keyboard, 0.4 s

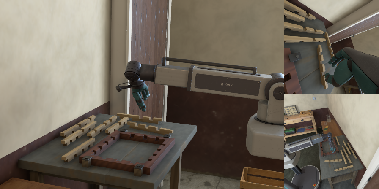R 17 475 1850, 37 93 5, -13 0 99, 31, tips 15 25 122, 23 71 123, 6 70 123, -9 31 78, -18 32 70. Base. Camera 614, 1 22 98, 100 -3 0

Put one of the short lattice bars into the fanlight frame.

> d17 w35 e17 j1 x1
